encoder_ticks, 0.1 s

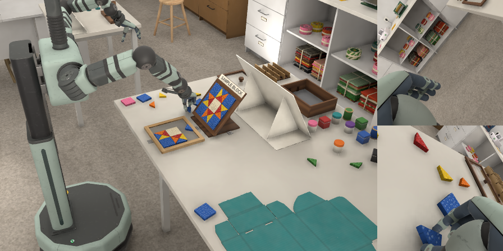R joints 117 18 24 90 2 -4 -51, 585 -112 875, 0 1 -100, 77 64 0, 9, tips 13 23 104, 13 54 105, 5 37 58, -8 35 51. L joints 164 77 39 118 78 4 -45, 441 400 1050, -1 1 -100, -99 -17 1, 81, tips 13 10 103, 18 -89 104, 3 -89 105, -11 -90 102. Torso joints 722. Base. Camera 3 -1663 1929, 29 77 -57, 94 -35 0
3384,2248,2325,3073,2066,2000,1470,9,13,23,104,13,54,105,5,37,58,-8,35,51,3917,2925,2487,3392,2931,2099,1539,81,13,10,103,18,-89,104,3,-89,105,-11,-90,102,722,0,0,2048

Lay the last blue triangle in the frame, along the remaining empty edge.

3460,2256,2336,3157,2141,2058,1577,0,13,29,103,13,49,104,5,37,58,-8,35,51,3918,2927,2487,3393,2933,2099,1538,81,13,10,103,18,-89,104,3,-89,105,-11,-90,102,722,0,0,2048
